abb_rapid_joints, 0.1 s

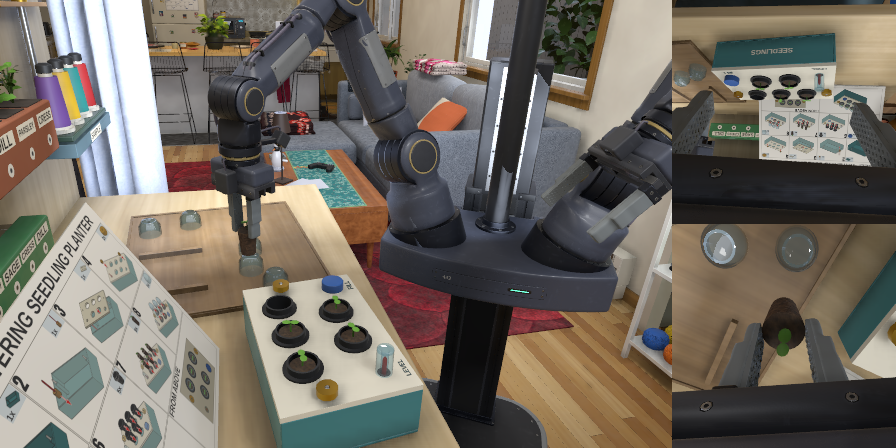R joints 41 10 16 103 -24 62 5, 366 -421 1007, -1 0 -100, 34 94 0, 33. L joints -2 -2 8 118 23 47 -72, 386 87 1123, 28 -62 -73, 91 40 0, 110. Torso joints 528. Base. Camera 1045 -21 1364, -86 -29 -41, -33 94 2
T_ROB_R: MoveAbsJ [40.7,9.5,16.1,102.6,-23.9,62.1,5.3], vmax, fine, tool0;
T_ROB_R: g_MoveTo 33.1;
T_ROB_L: MoveAbsJ [-2.4,-2.4,7.9,117.7,22.7,46.8,-71.9], vmax, fine, tool0;
T_ROB_L: g_MoveTo 110.0;
Set_torso [527.6];
Set_base [0.0,0.0,0.0];

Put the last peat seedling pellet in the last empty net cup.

T_ROB_R: MoveAbsJ [32.8,14.1,19.2,98.3,-26.8,65.7,14.3], vmax, fine, tool0;
T_ROB_R: g_MoveTo 31.8;
T_ROB_L: MoveAbsJ [-2.4,-2.4,7.9,117.7,22.8,46.9,-72.0], vmax, fine, tool0;
Set_base [0.1,0.1,0.0];
